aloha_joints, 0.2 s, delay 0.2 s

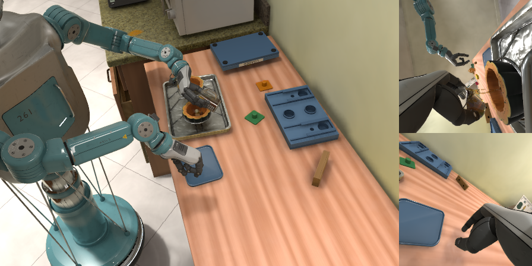R joints 84 -7 -90 54 53 -58 50, 594 100 102, 0 0 -100, 94 34 0, 9, tips 15 30 125, 15 64 126, 6 43 74. L joints -14 46 15 110 100 -29 -111, 484 380 115, 87 11 -49, -28 91 -30, 41, tips 17 -16 125, 21 -72 125, 4 -72 126. Torso joints 364. Base. Camera 1030 -410 969, -41 55 -72, 85 52 -9
[-0.238, 0.806, 0.256, 1.928, 1.750, -0.514, -1.929, 0.43, 0.017, -0.016, 0.125, 0.021, -0.072, 0.125, 0.004, -0.072, 0.126, 1.469, -0.114, -1.575, 0.942, 0.927, -1.016, 0.879, 0.10, 0.015, 0.030, 0.125, 0.015, 0.064, 0.126, 0.006, 0.043, 0.074, 0.364, 0.000, 0.000, 0.000]

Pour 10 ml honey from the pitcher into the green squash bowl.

[-0.239, 0.807, 0.257, 1.929, 1.750, -0.513, -1.928, 0.27, 0.019, -0.051, 0.115, 0.020, -0.048, 0.118, 0.005, -0.059, 0.121, 1.469, -0.113, -1.575, 0.943, 0.926, -1.016, 0.879, 0.10, 0.015, 0.029, 0.125, 0.015, 0.064, 0.126, 0.006, 0.043, 0.074, 0.364, 0.000, 0.000, 0.000]
